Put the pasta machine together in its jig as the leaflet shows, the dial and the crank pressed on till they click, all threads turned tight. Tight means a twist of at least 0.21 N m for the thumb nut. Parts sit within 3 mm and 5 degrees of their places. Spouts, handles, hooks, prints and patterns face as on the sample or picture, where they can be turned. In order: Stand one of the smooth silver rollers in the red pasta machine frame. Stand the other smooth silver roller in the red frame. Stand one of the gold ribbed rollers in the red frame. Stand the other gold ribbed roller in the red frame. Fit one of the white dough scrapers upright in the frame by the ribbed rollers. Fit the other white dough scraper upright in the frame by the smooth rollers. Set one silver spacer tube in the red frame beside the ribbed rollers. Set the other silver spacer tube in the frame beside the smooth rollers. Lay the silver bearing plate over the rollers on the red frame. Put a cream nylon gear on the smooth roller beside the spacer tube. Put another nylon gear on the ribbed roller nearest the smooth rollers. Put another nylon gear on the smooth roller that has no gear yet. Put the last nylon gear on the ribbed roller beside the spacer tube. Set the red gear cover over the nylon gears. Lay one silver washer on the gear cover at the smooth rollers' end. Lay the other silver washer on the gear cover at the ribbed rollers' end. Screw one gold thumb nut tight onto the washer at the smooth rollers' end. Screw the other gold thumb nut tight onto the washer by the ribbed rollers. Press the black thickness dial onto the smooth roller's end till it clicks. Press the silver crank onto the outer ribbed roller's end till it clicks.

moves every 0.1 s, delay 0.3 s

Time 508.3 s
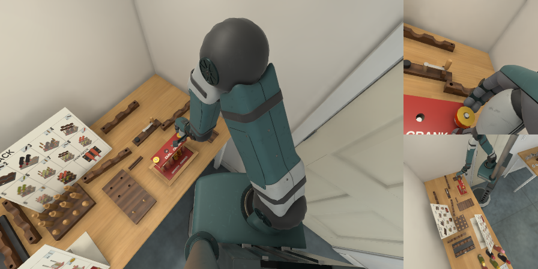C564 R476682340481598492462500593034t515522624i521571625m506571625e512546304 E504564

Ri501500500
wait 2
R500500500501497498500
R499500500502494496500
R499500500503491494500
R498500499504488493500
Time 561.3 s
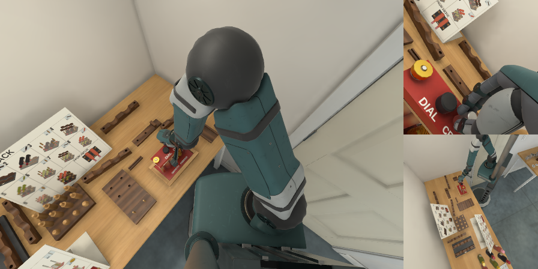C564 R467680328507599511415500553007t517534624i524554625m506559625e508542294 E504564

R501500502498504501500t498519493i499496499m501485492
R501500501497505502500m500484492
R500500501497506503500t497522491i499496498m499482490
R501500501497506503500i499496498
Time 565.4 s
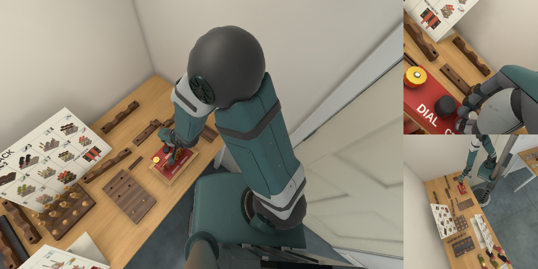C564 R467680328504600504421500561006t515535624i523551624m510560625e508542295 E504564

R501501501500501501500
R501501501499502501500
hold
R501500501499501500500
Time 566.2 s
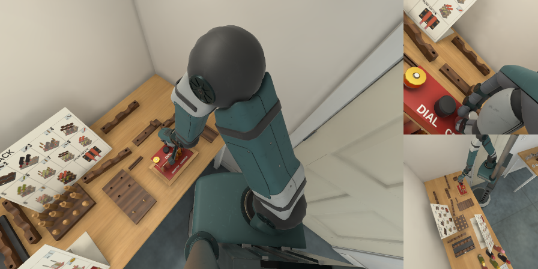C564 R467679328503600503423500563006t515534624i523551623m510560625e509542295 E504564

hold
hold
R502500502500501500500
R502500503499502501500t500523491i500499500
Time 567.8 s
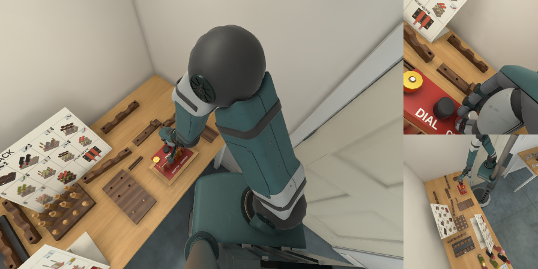C564 R467679329500600500427500568006t515535624i523551624m507560625e509542295 E504564

R502500502499503501500i500501500m498479489
R502500502498503501500
R502501502498503501500
R502501502499503501500i500498500m501481490
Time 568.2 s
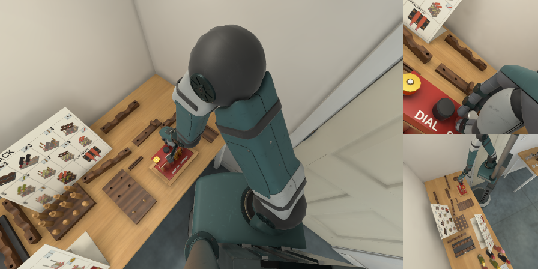C564 R467679329498600498429500571006t515535624i523551624m506560625e509542296 E504564

R502501502499503501500
R502501502499503501500
R502501502499503501500
R502500502499503501500
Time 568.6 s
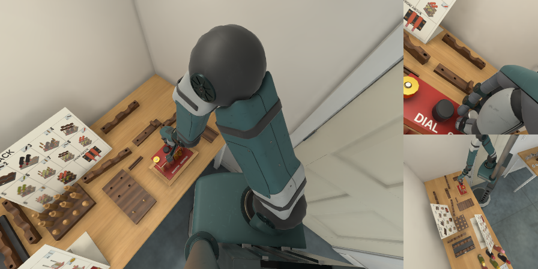C564 R467679329496600496432500574005t516536623i524552625m503559625e509542296 E504564

R502500502499503501500
R502501502499503501500t497521491i499498499
R502501502499503501500
R502501502499503501500
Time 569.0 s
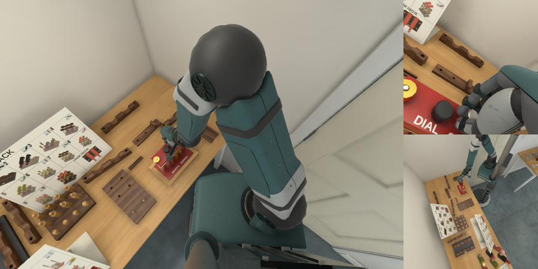C564 R467679329494600495435500576005t516536623i524552625m503559625e509542296 E504564

hold
hold
R501501501500500500500
R502501501500499499500
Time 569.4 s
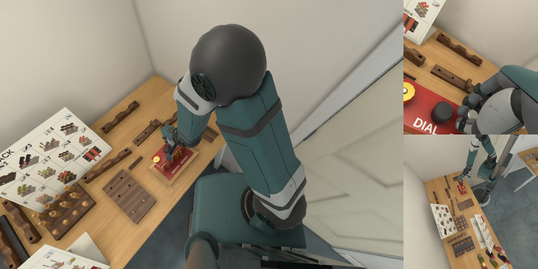C564 R467679329492600494437500578005t516536623i523552624m503559625e509542296 E504564

R502501501501498499500t496521491
R501501501501498499500
hold
R502501501500499499500
R502501501501498499500
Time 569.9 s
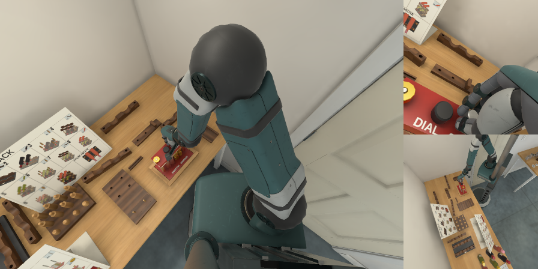C564 R467679329493600495436500577005t516536623i523552624m503559625e509542296 E504564

R501501501501498499500t494521491m502481490
R502501500501498499500
hold
R501502500501498499500
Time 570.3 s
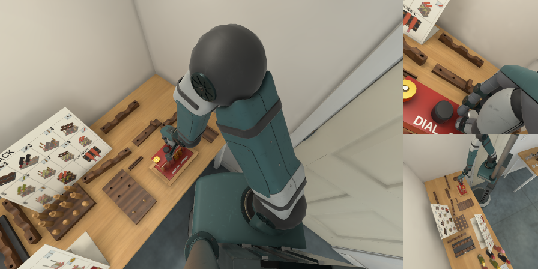C564 R467679329495600495434500575005t516536623i523552624m503559625e509542296 E504564

hold
R500501500500499499500
hold
hold
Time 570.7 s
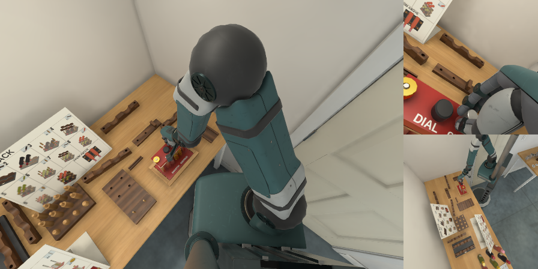C564 R467679329496600497433500574006t516535624i524552624m507560625e509542296 E504564

R501503500
R501505500
hold
hold
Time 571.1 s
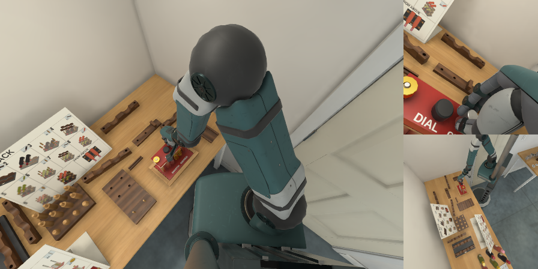C564 R467679329496600496432500574006t515535624i524552624m507560625e509542296 E504564

R501503501
hold
hold
R501505501
R501506501
R501506501t502523491i498492496m498486494
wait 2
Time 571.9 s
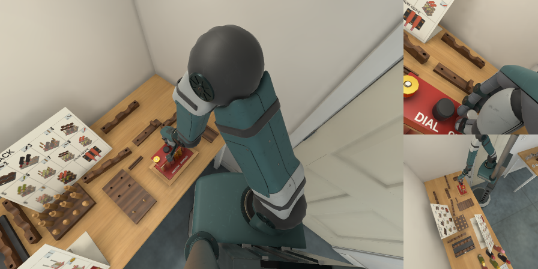C564 R467680329496600497432500574006t516535624i524552624m507560625e508543297 E504564

R501508501
R501509501
R501509500
hold
hold
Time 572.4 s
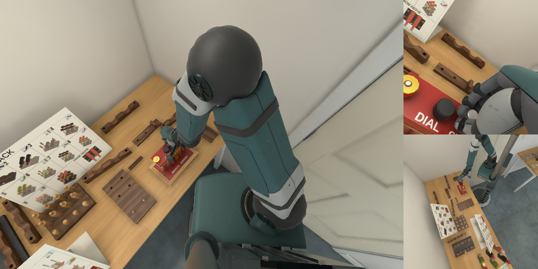C564 R467681330496600497432500574005t517535624i524551623m506559625e508543297 E504564

hold
R502510501t502527488i497492496m499484493
R502512501499501500500t502531485i497490495m499482492
R502513501
R502514501498502500500t502531485
hold
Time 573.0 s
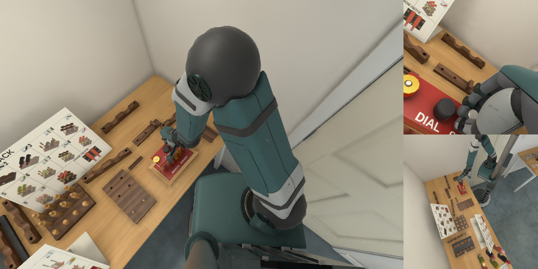C564 R466681330495600497433499574004t517535623i523550623m506559624e507544298 E504564

R502513502
hold
hold
R503506501
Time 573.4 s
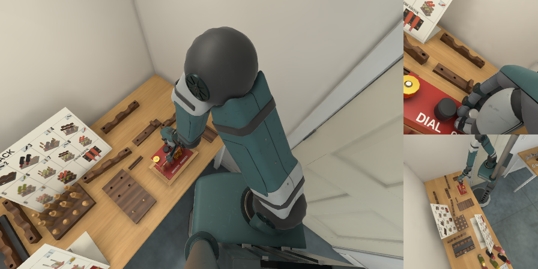C564 R466682330494600496434499575003t518536623i523549622m506559624e507544298 E504564

R504501501
R503498501
R503495501t499530485i497491496m499481491
R502495501
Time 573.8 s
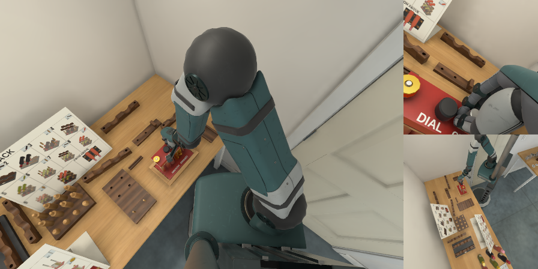C564 R467682329495600496434500575001t520538623i523548622m506559625e507544298 E504564

R501495500i497489495m498479490
hold
Rt499530485i496488495m496477489
hold
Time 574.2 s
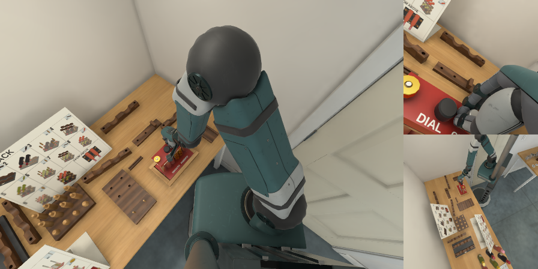C564 R467681329495600495434500575001t521538623i523549623m509560626e508543297 E504564

Rt499523490i498492496m499482492
Rt501506498i504495498m500495498
Rt501497500i504499499m501503500
R504498501t500495500i502501499m501505499
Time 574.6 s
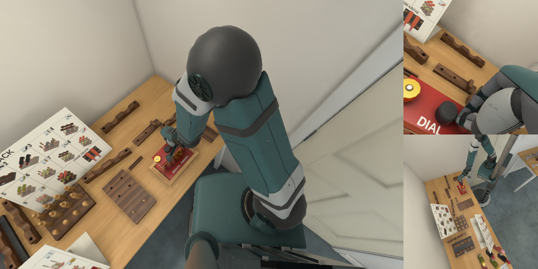C564 R467681329495600495434500575000t519541622i519550624m506558626e509543297 E504564

R503499500t499493500i501503499m500505499
Rt495485501i502516501m500511499
Rt494486501i501519501m500508499
Rt495493501i499516501m500504499
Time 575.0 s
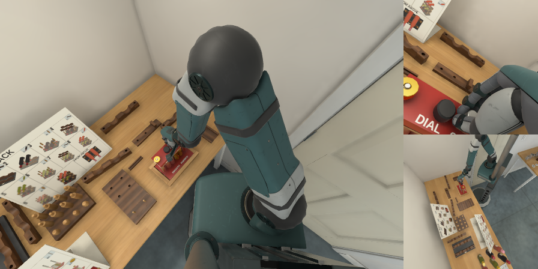C564 R467680329495600495434500575008t522535623i524553624m507563626e508543297 E504564

Ri499505501
Rm500499500
R500499500i500498500
R500493501
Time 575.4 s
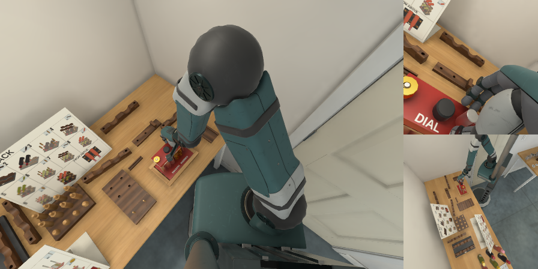C564 R467680329495600495434500575032t516524624i524571625m506570625e508543296 E504564

R501485501t499500500
R501478501
R500474501
R496475507500501500500
R492478514
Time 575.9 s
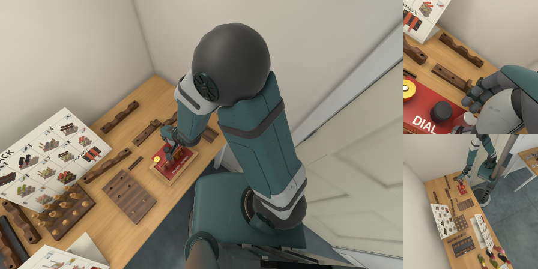C564 R467676329495600495434500575031t515524624i524569625m506570625e512539293 E504564

R488482522500502500500
R485484526500502500500
R487487523
R490490517500501500500
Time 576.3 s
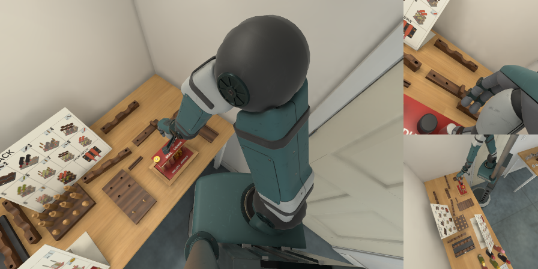C564 R465667333495600496435500576030t515524624i524569625m506570625e518535289 E504564

R495495510
hold
hold
hold
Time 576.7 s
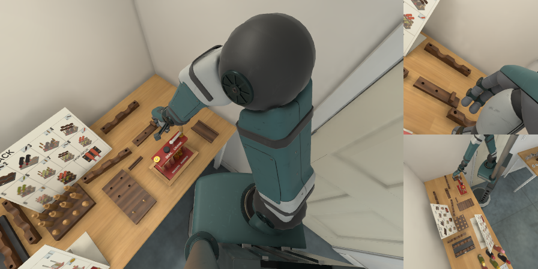C564 R460662342495600495436501577030t515524624i524569625m506570625e518536290 E504564

hold
Rt515504501i501512501m500505502
Rt540525492i502538497m500523504
Rt549545477i502560482m499557496
Rt534558461i501553476m498570480
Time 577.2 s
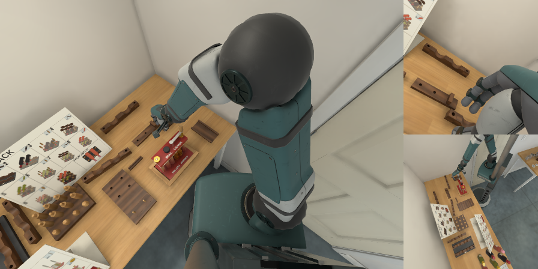C564 R460662342495600496437500577032t519525625i525572626m506571626e518536290 E504564

Rt501559456i500532478m498549479
Rt489538470i500515486m499522485
Rt488516489i500505496m499508492
Rt497499503i497494507m499498501
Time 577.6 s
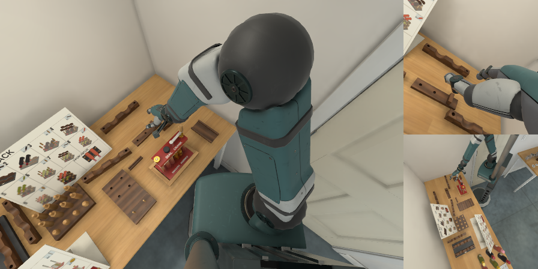C564 R460662342495600496437500577038t571586586i527636604m505642613e518536290 E504564

Rt497487510i491463525m499463517
Rt489473513i490431528m500414505
Rt478461508i495426515m502408469
Rt468456496i500444501m503441453
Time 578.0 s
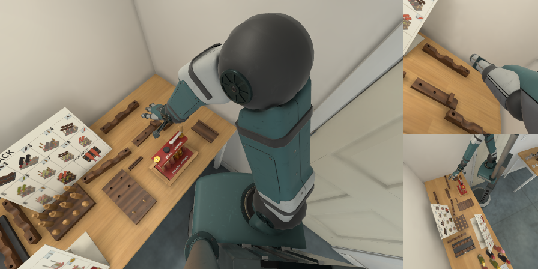C564 R460662342495600496437500577020t558598580i522629611m504637616e518536290 E504564

Rt477470493i501473496
Rt486484496i500491498
Rt493495498i500497499m500499494
Rt498498498
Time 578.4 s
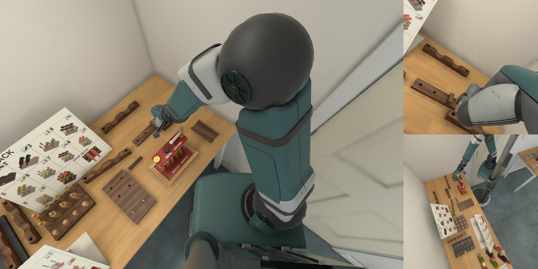C564 R460662342495600496437500577000t530551584i517551625m506544581e518536290 E504564

R500502501497500497500t498498499
R500504502495500494500t498498499m500500499
R499506503492499491500
R499508503489499488500
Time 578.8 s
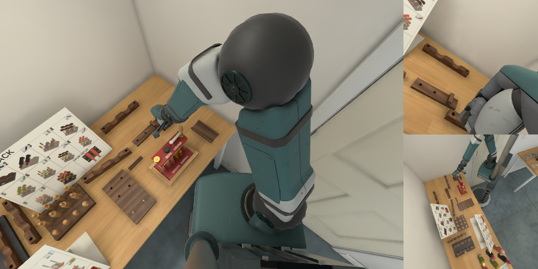C564 R460662342497600494437502577000t523545581i517548625m506544575e517536290 E504564

R499510504487499486500
R499510504487499486500
R499510505487499487500
R499510504487499487500
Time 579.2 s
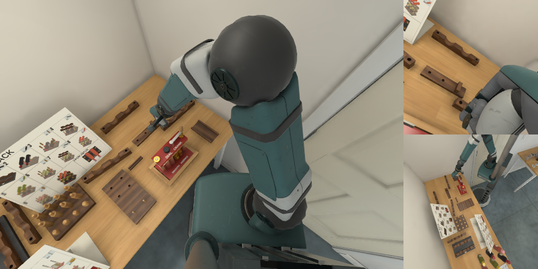C564 R460665343512597480438523575000t521544581i517548624m506544575e514539294 E504564

R500511504487499487500
R500511504486498487500
R500511504486498487500
R500511504486499487500
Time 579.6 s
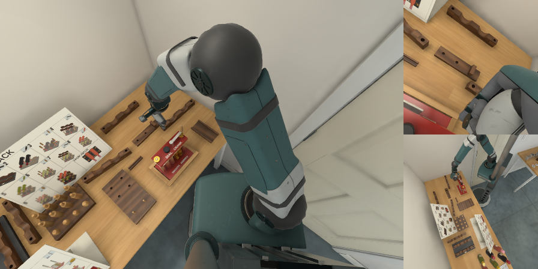C564 R461669344530588463443548567000t521544581i517548624m506544575e507547301 E504564

R500511503486499487500
R500511503486499487500
R500512503486499487500
R499514503486499488500
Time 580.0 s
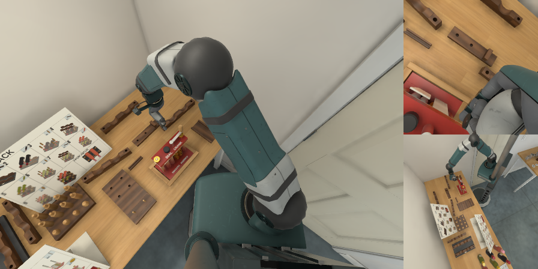C564 R461673345546571447453570554000t521544581i517548624m506544575e500558310 E504564

R499519503486499488500
R500527503487499488500
R501539502489499491500
R501546501492499494500
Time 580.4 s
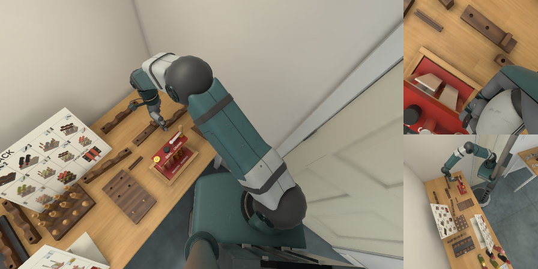C564 R461678346558550436467587537000t521544581i517548624m506544575e493575318 E504564

R501541500
R500530500499500499500
R500515500
hold
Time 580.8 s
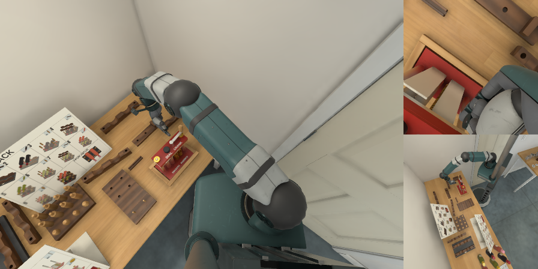C564 R462694346564536432476593526000t521544581i517548624m506544575e488598323 E504564

R500500500
hold
hold
R495507492501501499500
R489515483503502497500
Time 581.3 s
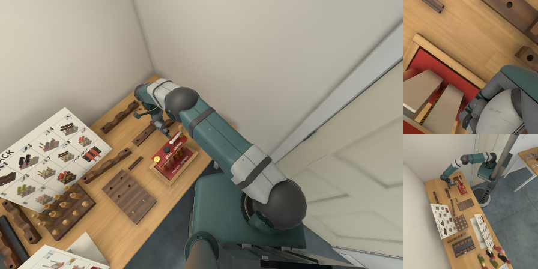C564 R462698346563536432476593526000t521544581i517548624m506544575e488601323 E504564

R483522474504503496500
R480525471505504495500
R481525472505504496500
R484523476505503497500
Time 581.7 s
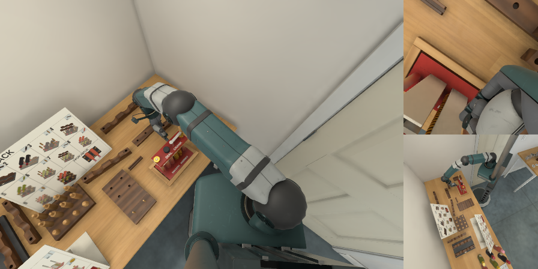C564 R457703340563536431480593530000t521544581i517548624m506544575e484604320 E504564

R493520483503502498500
R502519490
R506513495
R506508496
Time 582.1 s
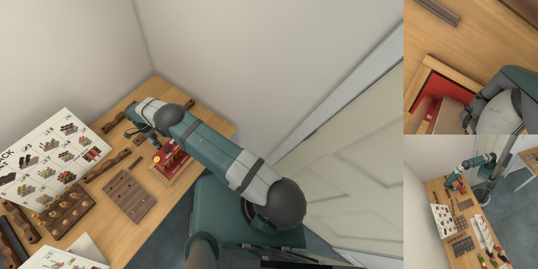C564 R451713330562537431486592536000t521544581i517548624m506544575e479610315 E504564

R504503497
R504501498
hold
hold
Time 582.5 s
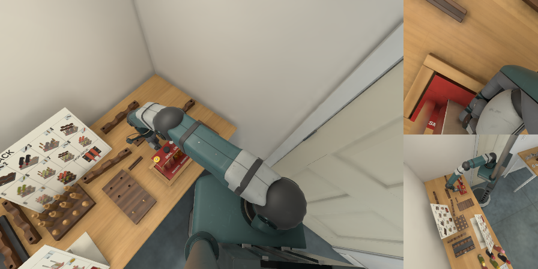C564 R453717328562537431486592537000t521544581i517548624m506544575e479611314 E504564

R500500499
hold
hold
R500499500499498501500
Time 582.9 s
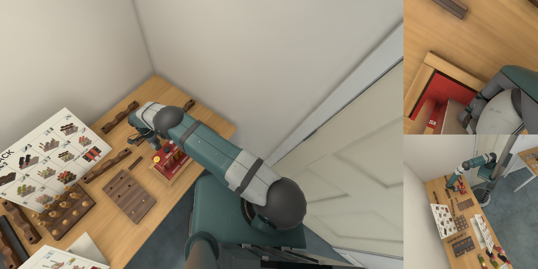C564 R454717328562537431486592536000t521544581i517548624m506544575e479611315 E504564

R501499501499497501500
R501499501498497502500
R501500500498497501500
R501500500499498501500
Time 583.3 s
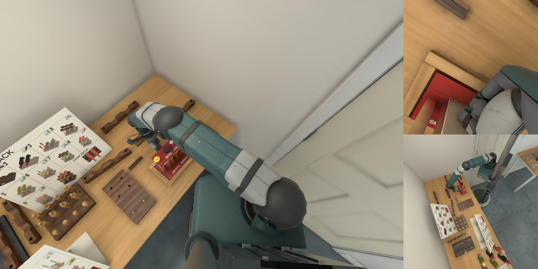C564 R454717328563537432485592535000t521544581i517548624m506544575e479611314 E504564

hold
hold
hold
R500500500499499500500
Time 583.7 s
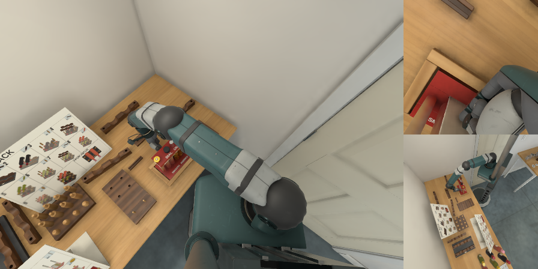C564 R454717328565537433482593534000t521544581i517548624m506544575e479610315 E504564

R501500500499498501500
R501499500499497501500
R501499500499498501500
hold
hold
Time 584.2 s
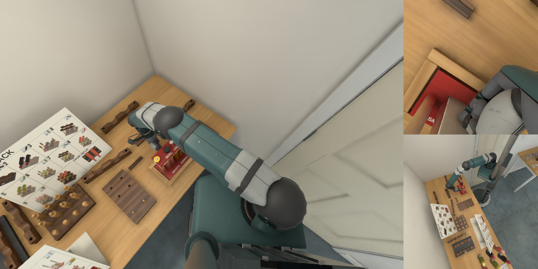C564 R454717328566536434481593532000t521544581i517548624m506544575e479610314 E504564

hold
hold
R500500500500499500500
R500500500499498501500
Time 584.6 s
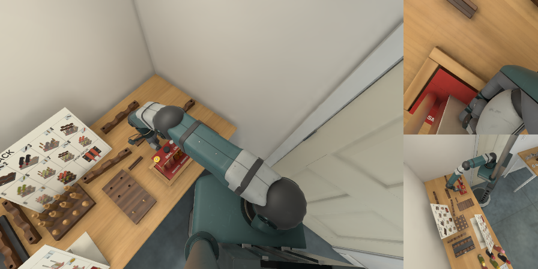C564 R454717328567536435480593531000t521544581i517548624m506544575e479610315 E504564

hold
R501499500
R501499500500499500500
hold
hold
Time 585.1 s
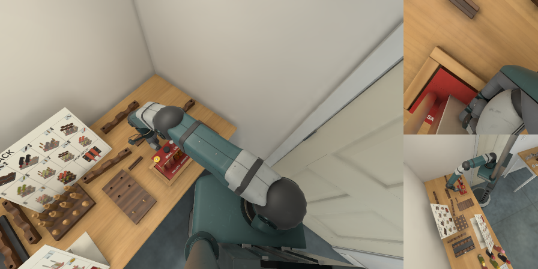C564 R454717328568536436479593530000t521544581i517548624m506544575e479610314 E504564

R500500500500500500500
hold
hold
hold
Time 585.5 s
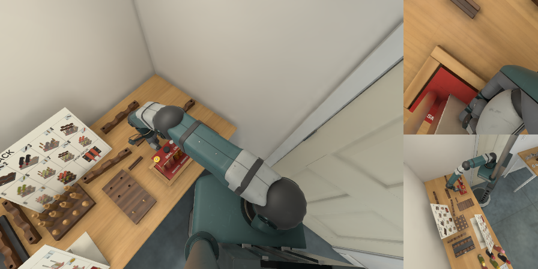C564 R455717328568536436479593530000t521544581i517548624m506544575e479610314 E504564

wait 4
R499500500502504499500
R498501500504508497500
R497501499505511495500
R497501499506512495500
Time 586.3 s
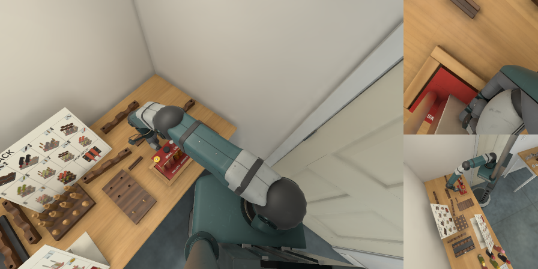C564 R455717328568536436479593530000t521544581i517548624m506544575e479610314 E504564

R498501499504508497500
hold
hold
R500500500500500500500
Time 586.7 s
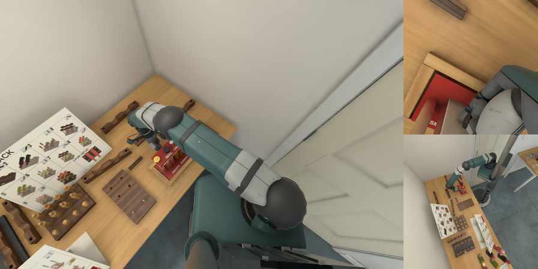C564 R453717327559537429490591539000t521544581i517548624m506544575e479610314 E504564

R500500501
R498499502
R496499504499498501500
R496498504498496502500
R498497503497494502500
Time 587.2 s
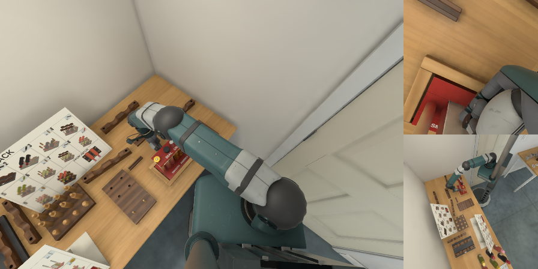C564 R453717328559537428491591540000t521544581i517548624m506544575e479611315 E504564

R498495503497493503500
R499495503497493503500
R498495503496493503500
R499496503496493502500
